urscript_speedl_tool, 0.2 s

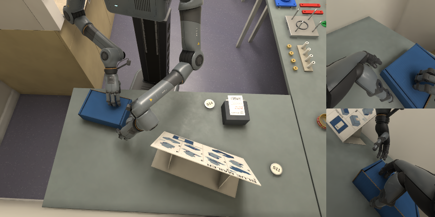R -251 941 493, 0 98 -21, 2 -21 -98, 73, tips 16 2 124, 28 91 125, 6 91 124, -17 91 121. L -196 924 341, -27 73 63, 59 -39 71, 89, tips 17 6 124, 28 -100 125, 6 -100 124, -17 -100 121. Base. Camera 1020, -1 91 41, 100 1 0

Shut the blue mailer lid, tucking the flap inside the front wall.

speedl(in_tool([0.001, 0.015, -0.079, 0.00, 0.00, 0.00]), a=5) # right
rq_move(95) # right
set_thumb([-0.001, 0.039, 0.000]) # right
set_index([-0.005, -0.039, 0.000]) # right
set_middle([0.000, -0.031, -0.005]) # right
set_ring([0.003, -0.042, 0.000]) # right
speedl(in_tool([-0.064, 0.093, -0.001, 0.05, -0.02, -0.03]), a=5) # left
rq_move(54) # left
set_thumb([0.000, -0.042, 0.000]) # left
set_index([-0.007, 0.046, 0.000]) # left
set_middle([0.000, 0.046, 0.000]) # left
set_ring([0.007, 0.048, 0.001]) # left
set_base([0.000, 0.000, 0.00])
